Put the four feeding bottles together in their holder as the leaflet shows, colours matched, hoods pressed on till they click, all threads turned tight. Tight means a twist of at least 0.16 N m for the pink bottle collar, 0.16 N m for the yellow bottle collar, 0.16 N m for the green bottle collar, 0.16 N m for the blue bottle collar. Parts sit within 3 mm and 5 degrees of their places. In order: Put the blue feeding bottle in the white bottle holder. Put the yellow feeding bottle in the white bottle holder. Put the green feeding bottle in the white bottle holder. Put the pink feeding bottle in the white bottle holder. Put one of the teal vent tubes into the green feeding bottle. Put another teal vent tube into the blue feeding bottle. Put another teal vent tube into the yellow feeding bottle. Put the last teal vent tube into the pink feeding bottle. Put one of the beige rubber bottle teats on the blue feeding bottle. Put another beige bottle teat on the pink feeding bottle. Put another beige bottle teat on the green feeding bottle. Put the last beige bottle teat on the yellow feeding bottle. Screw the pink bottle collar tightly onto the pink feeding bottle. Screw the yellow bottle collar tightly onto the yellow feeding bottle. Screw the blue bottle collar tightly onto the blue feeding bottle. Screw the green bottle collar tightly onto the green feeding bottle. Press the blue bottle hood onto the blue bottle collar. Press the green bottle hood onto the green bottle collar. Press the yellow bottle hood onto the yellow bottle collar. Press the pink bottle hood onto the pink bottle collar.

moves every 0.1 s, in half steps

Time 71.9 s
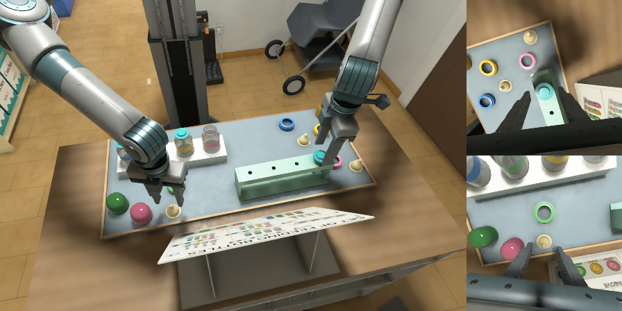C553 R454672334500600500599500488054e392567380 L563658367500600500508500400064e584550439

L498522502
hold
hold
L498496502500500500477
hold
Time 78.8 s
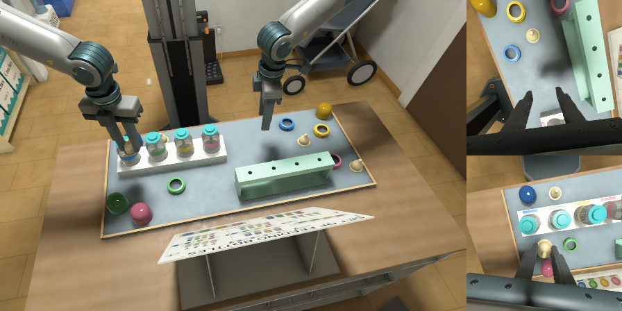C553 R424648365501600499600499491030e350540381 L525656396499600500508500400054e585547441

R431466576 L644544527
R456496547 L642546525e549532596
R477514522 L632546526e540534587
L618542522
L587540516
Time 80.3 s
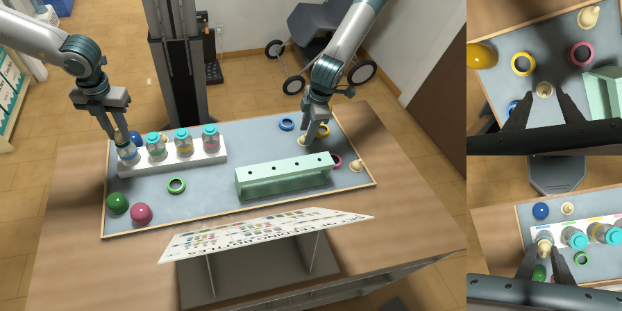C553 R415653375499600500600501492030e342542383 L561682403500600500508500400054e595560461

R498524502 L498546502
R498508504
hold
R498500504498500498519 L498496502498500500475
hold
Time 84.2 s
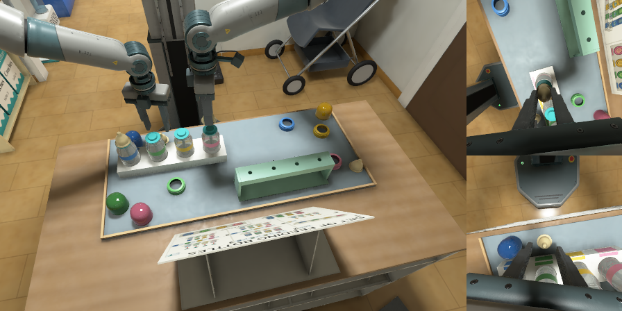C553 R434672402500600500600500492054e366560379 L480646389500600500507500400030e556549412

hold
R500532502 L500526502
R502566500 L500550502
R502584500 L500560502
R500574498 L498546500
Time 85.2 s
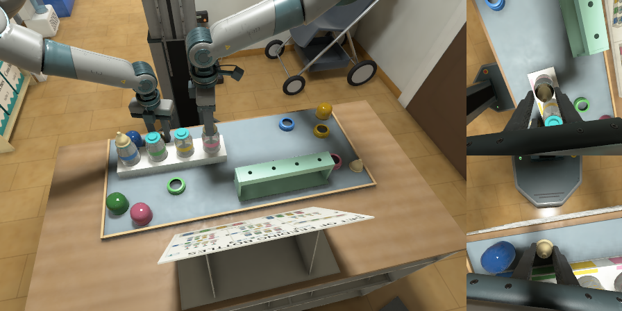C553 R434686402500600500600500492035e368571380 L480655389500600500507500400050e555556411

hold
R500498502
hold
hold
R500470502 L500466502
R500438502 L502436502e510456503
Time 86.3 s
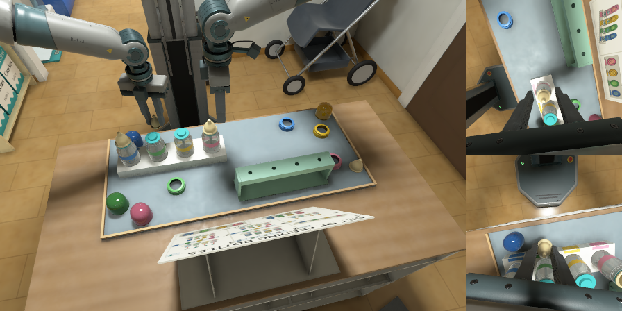C553 R434660400501600499600499492031e364552378 L491638387500600499509499400050e566544420

R509386423 L657498486e590492591
R509414406502504500500e487430505 L659516486500496500500e578504590
R509444408500504500500 L657526484500496498500
R506482432500504500500 L655534486500494498500
R502512462 L655540486500494498504
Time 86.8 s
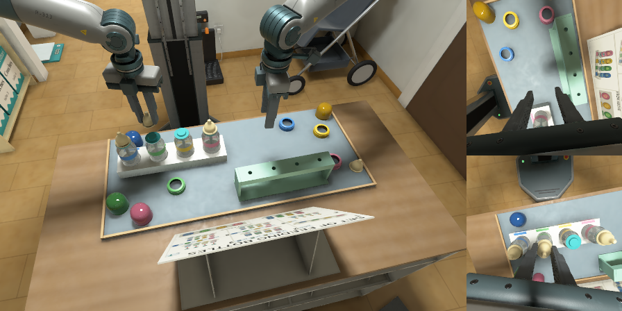C553 R437643382500600500599500489031e360537379 L525641384500600500512500401050e584544439

R500520486 L652542488500494498500
L652544488498494498500e532518552
L650546487498494498500
L651548485
L649550485500496500500
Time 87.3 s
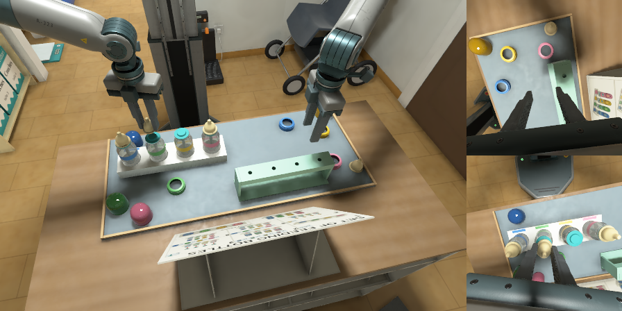C553 R437646380500600500599500489031e361540379 L558651381500600500516500401054e591549452

L651554485498494498500
L649556487498494498500e500534502
L647556487498494498500e493532491
L636552488
L618548488498496498500
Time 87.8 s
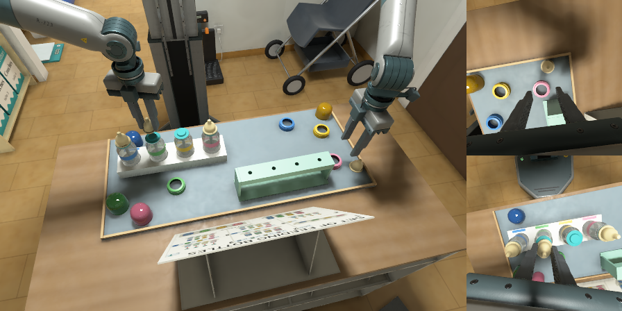C553 R437646380500600500599500489031e361540379 L590664378499600501520501402054e592556453

L580546491
L543542495
L514528498
hold
hold
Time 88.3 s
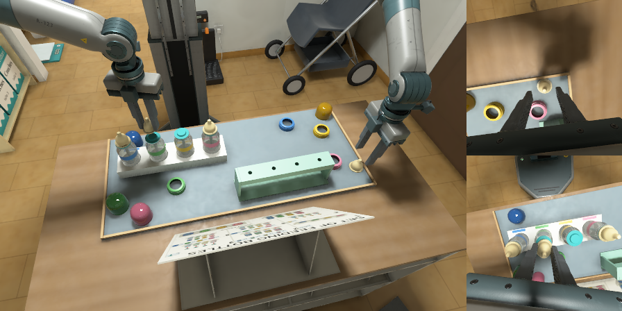C553 R437646380500600500599500489031e361540379 L602672376500600500521500402054e590562451

hold
hold
L498498502
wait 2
L496496502
hold
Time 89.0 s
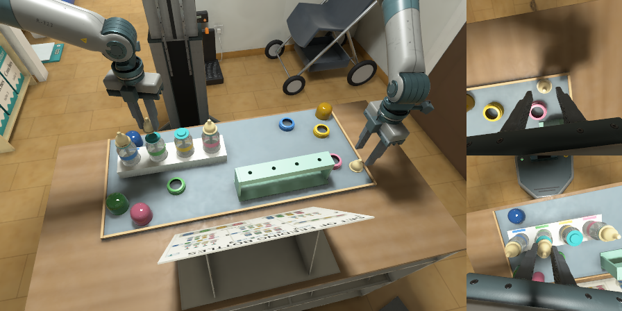C553 R437646380500600500599500489031e361540379 L601672376500600500521500402054e590562451

hold
hold
R496526502 L498530502
R496552500 L498562502
R496562500 L498582502e468554464
R496548500 L498572502
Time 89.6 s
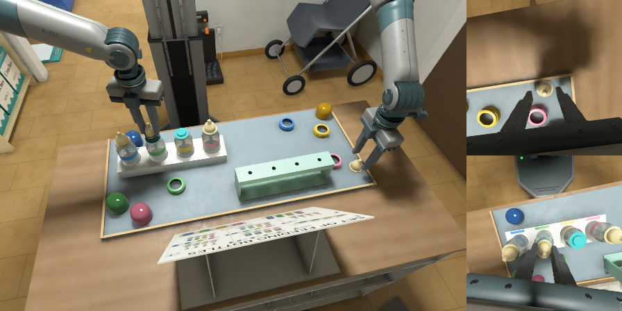C553 R437652380500600500599500489031e361545378 L601680376500600500521500402054e587567448

R498524502 L498544502
R498508504 L498520504
hold
R498500504500500500519 L498496502500500500475
hold
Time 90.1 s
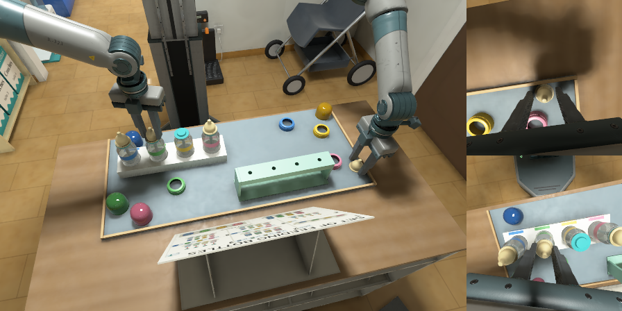C553 R437656380500600500599500489050e362547378 L601686376500600500521500402037e585571446

hold
hold
L498498504
hold
hold
hold
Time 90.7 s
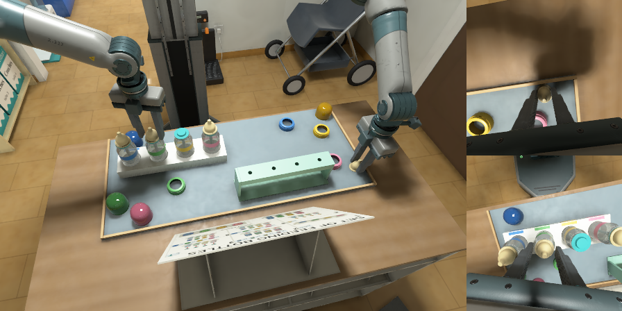C553 R437656380500600500599500489051e362547378 L601686376500600500521500402031e585571446

R498470502 L492464503
R496440502e498456502 L481430504
R490410501 L453392503
R475402505500500500525 L423378507
R447414506 L392382509
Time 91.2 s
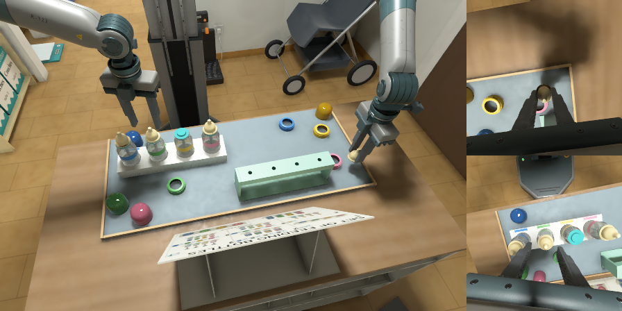C553 R435642380500600500599500489073e359538379 L593670377500600500521500402030e590561451

R415432506 L374392509500498500500e515442512
R384462509e391472534 L358408509e506450497
R370486509e382486541 L348422510e498458484
R382504508 L344434512e487470472
R408512509 L342444512e479474457
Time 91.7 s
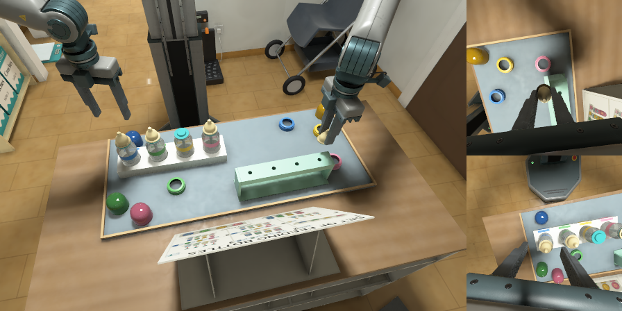C553 R412636381501600500599499489076e337532386 L563652379501600499522499402030e592550452

R445508508 L340452511
L338458511
R492500501 L336464511502498502500
L336468511e443486417
L336470511e436484412
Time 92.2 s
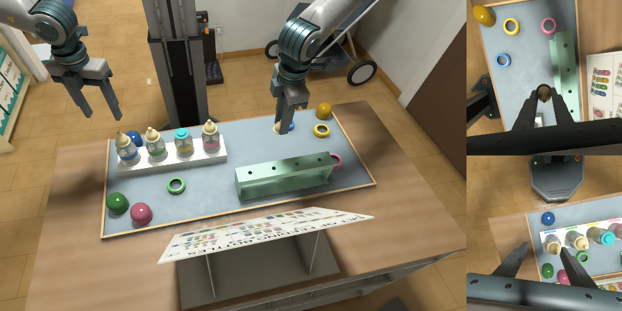C553 R407637382500600500599500489076e331532389 L529644380500600500523500403030e585546440

L333474513
L333478513
L333482515
L333486513500498500500e400498406
L333488513e384498404
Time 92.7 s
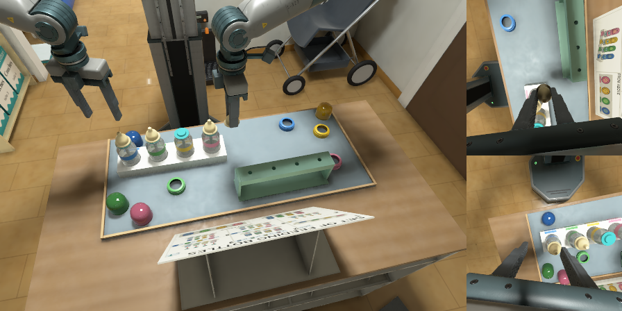C553 R407637382500600500599500489076e331532389 L493640382501600500524500403030e567544421

L334494511e378502409
L335498513e373510417
L350506512500500502500e381518432
L372510511e394520445
L416526508
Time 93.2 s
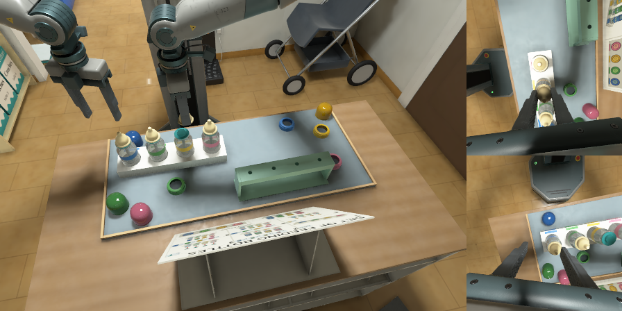C553 R406637382500600500599500489076e331532389 L461641384501600500524500403030e541546403

L457532505
L488528503
hold
hold
hold
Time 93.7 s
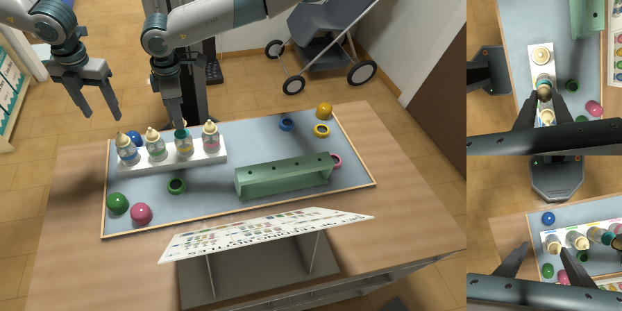C553 R407637382500600500599500489076e331532389 L458646384500600500524500403030e536550401

hold
hold
hold
R504498502
L504498502
hold
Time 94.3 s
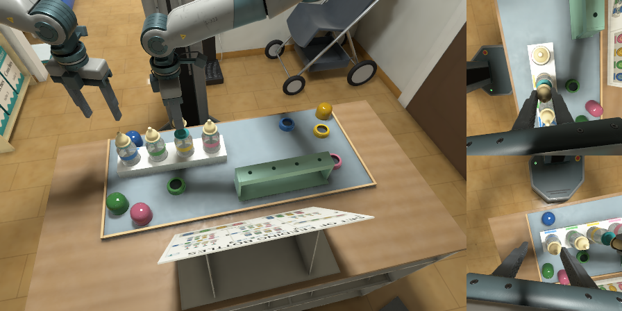C553 R407637382500600500599500489076e331532389 L458645384500600500524500403030e536550401

L504498502
hold
hold
L502528502
L502552502
L502562504
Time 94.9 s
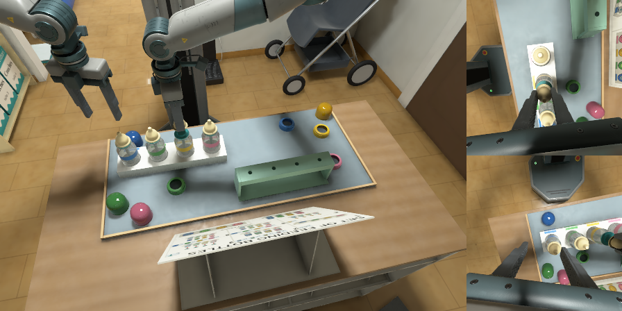C553 R407637382500600500599500489076e331532389 L458649385500600500524500403030e536552401

L502546502500500500520
L500524502
hold
hold
hold
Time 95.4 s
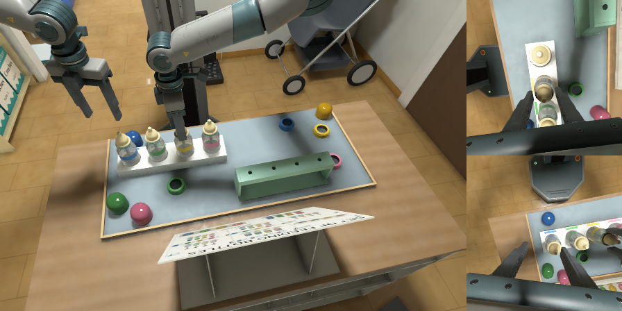C553 R407637382500600500599500489076e331532389 L458655384500600500524500403050e535557401

hold
R516506522506520499500 L502466502
R533514542514540498500 L504432502e512456501
R557524567523566493500 L518408500498496500500e527434507
R573530581527582489500 L540408501500490500500
R585534584530592483500 L585426500500482500500
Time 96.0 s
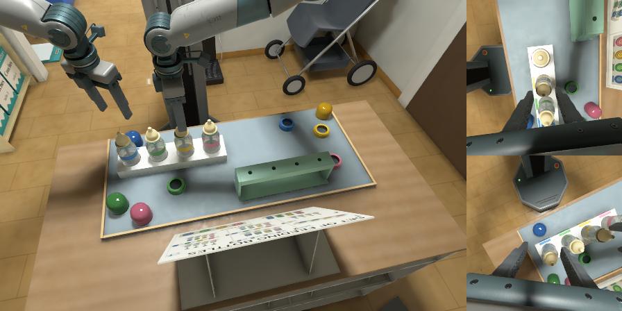C553 R414641390505599510591499458076e334537387 L461643384500600499526499403050e539548402

R591536579529596477500e498568496 L623446500502474500500
R593536567525598473500 L649470499500468500500
R594534559522598470500 L657486498500466500500e619488581
R591532549518594468500 L655502498500468500500e611496584
R588530539514590465497 L649510497500468500500e597502582
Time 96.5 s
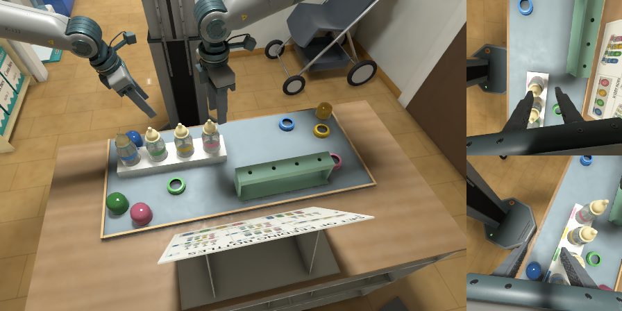C553 R434649404533593514541500409076e333554387 L490637383500600500546500411050e564543418

R585528528508588465497 L643516497500470500500
R584530522502586464500 L639520498500470498500
R583528514498586466500 L639524498500470498525
R582526504492586465500 L637528498500470498500
R579526495490588467500 L637532498500470498500e552514569
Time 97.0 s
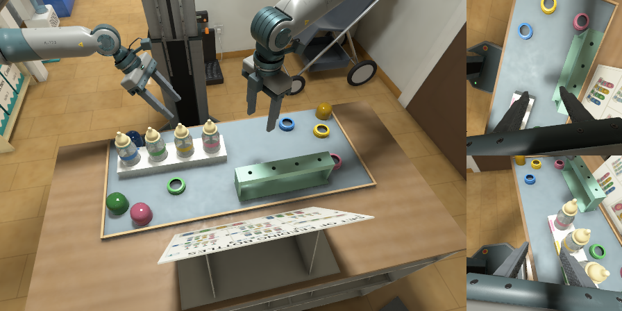C553 R452655409556582488479500402073e333589396 L520641382500600500565500424075e581545436

R580526487484592466500 L641536498500470500500e547516564
R581528479478598467500 L647540497500468500500e543514563
R582528473471602470500 L654548496500468500500
R578526471469604474500e681670638 L656556496498468498500
R566522473470592478500e675620623 L654564496498468498500
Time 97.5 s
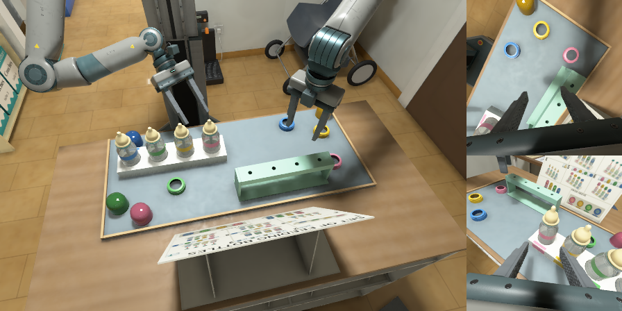C553 R469662404547565440421500439073e359631420 L552651381499600500581501441075e590549450

R549516478474576485500e650576598 L647572497498468498500
R528510485481550492500 L635584498500470498500
L615596495500474498500
R500498496494508499500 L581596497498482498500
R496498500 L543588497498490498500
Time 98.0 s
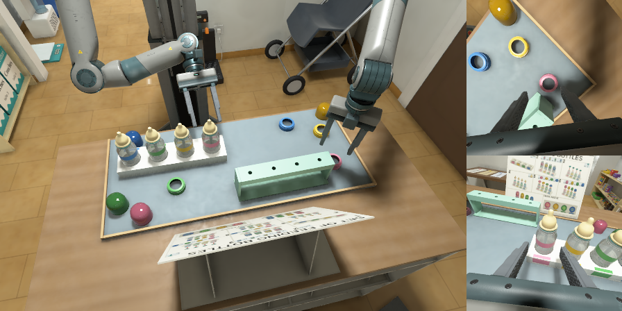C553 R477665401525554419404500471073e379641433 L580670381499600501591501459075e591558453

L514558500
hold
L498506502
hold
hold
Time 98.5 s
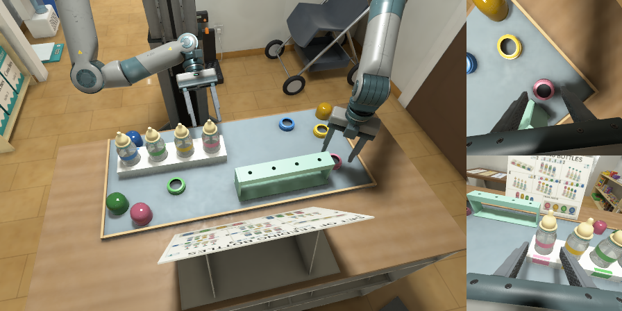C553 R477665401525553419405500470073e379641433 L582677381500600500592500460075e590563452

hold
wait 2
R496498502 L494496499
hold
hold
R496498500 L496496502
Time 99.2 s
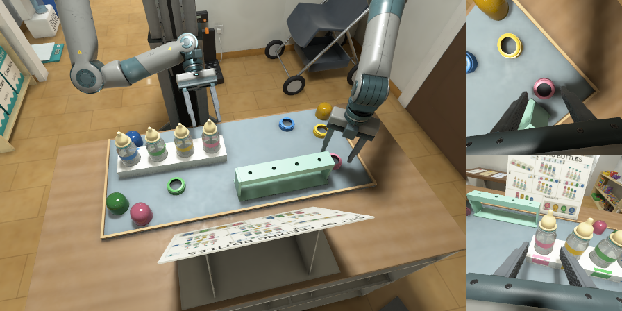C553 R476665401525553419405500470073e378641433 L582677380500600500592500460075e590563451

hold
hold
R498498502 L500522502
L500544502
L500556504e482532480
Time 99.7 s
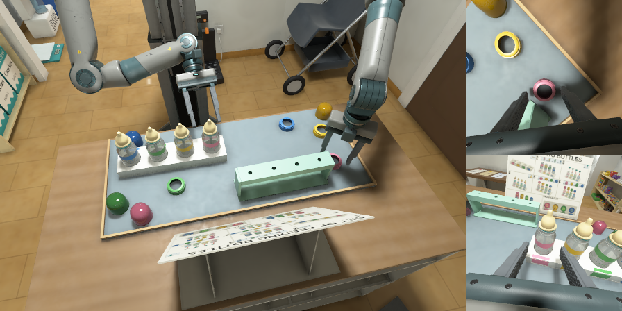C553 R476665401525553419405500470073e378641433 L582682380500600500592500460075e589564450

L500548502e482526478
L498528502
hold
hold
L500498504498500500460
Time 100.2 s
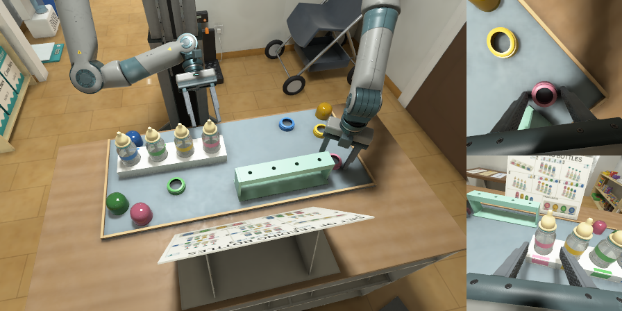C553 R476665401525553419405500470073e378641433 L582687380500600500592500460075e587567448

L500498502500500500460
L500498502500500500460
L498496502500500500490
L498496502500500498490
L498496502500500498490
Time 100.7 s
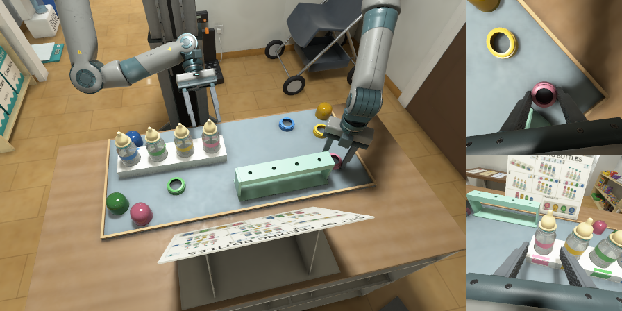C553 R476665401525553419405500470073e378641433 L582687380500600500592500460056e587567448

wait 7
L500498504
hold
hold
L498466502
L498430502
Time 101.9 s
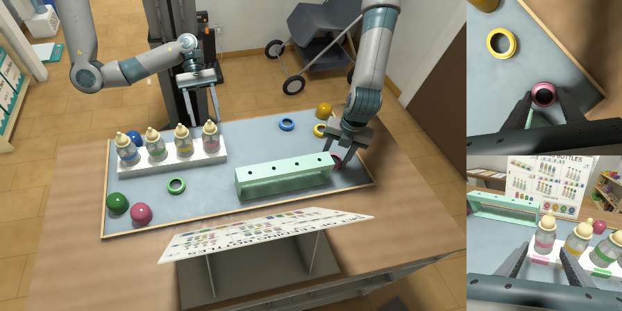C553 R476665401525553419405500470073e378641433 L582687381500600500592500460056e588567448

L498386500
L496362504500498500500
L487360505500494502500e524434533
L471370505500488502500e517438524
L437390507502476500500
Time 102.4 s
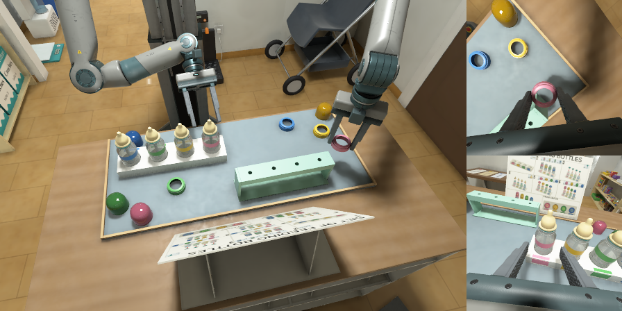C553 R476664401525553419405500470073e378641433 L581661381500600499593499463056e593554456

L400406508502460500500
L372426511502448500500
L357440513502440500500
L351456515502436502500e479482455
L347464514500436502500e470484444
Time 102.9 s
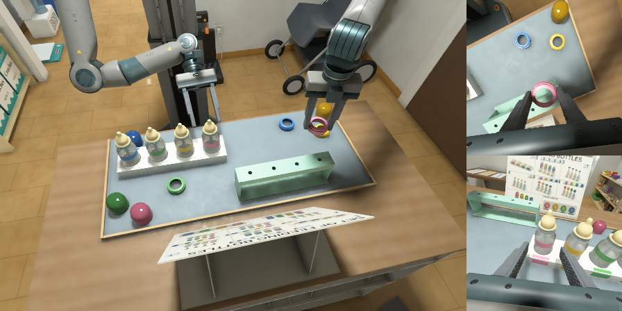C553 R476665401525553419405500470073e378641433 L556645382501600499600499499056e592547453

L345472516500434502500e465486437
L343476516500434502500e458492429
L343480516502434502500e451496422
L345482516502434502500e443498417
L345486516502434502500e434502412
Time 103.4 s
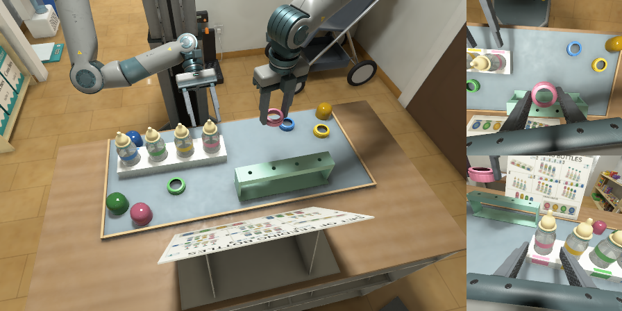C553 R476664401525553419405500470073e378642433 L523640385500600500589500546056e583545438

L345488516500434500500e422504406
L343490514500434500500e414510405
L345492514500434500500e410508409
L355494513500438502500
L374498513500446502500
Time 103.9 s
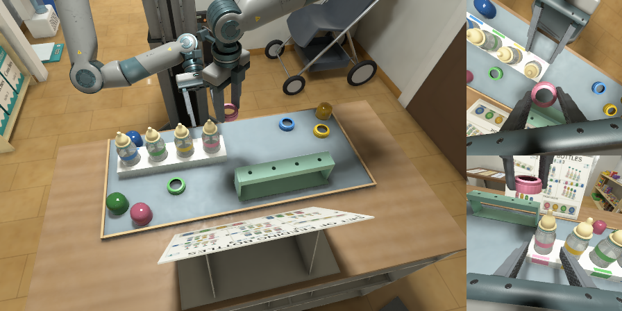C553 R476665401525553419405500470073e378642433 L491639388501600500557499582056e565546419

L412510510500462502500
L451522508
L481522504
L496512504498498500500
hold
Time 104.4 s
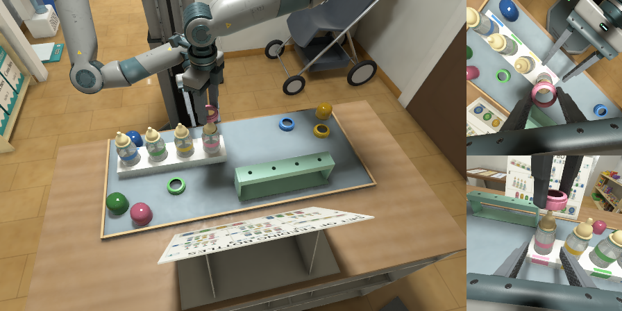C553 R476665401525553419405500470073e378642433 L480642389500600500543500590056e557550413

hold
L498498502500500500500
L498502502
L498524500
R500500498 L498548500500498500500
